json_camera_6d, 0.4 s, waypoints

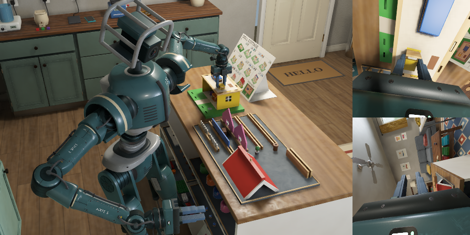R 79 304 1264, 99 -10 12, 1 84 54, 24. L 254 -188 2272, 2 84 55, 95 -19 25, 31. Base. Camera 1213, -2 -84 -54
{"right": {"position": [0.079, 0.304, 1.264], "rotation": [0.153, 0.534, -0.832, 0.015, 0.840, 0.542], "gripper": 0.024}, "left": {"position": [0.254, -0.188, 2.272], "rotation": [-0.309, -0.516, 0.799, 0.951, -0.189, 0.245], "gripper": 0.031}, "base": [0.000, 0.000, 0.000]}

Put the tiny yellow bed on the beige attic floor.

{"right": {"position": [0.079, 0.304, 1.264], "rotation": [0.153, 0.534, -0.832, 0.015, 0.840, 0.542], "gripper": 0.024}, "left": {"position": [0.255, -0.186, 2.274], "rotation": [-0.309, -0.516, 0.799, 0.951, -0.190, 0.245], "gripper": 0.000}, "base": [0.000, 0.000, 0.000]}
